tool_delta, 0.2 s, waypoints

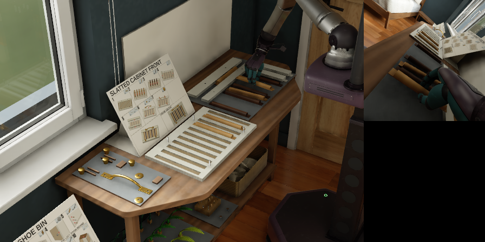R 346 1331 2365, -2 100 -3, -62 -4 -78, 16, tips 15 32 123, 24 64 125, 7 64 125, -10 40 60, -21 40 55. Base. Camera 1382, -1 55 83, 100 1 0

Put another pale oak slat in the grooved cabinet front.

R508553482500500500485t500506499i500497499m500498499r500500499l500500499
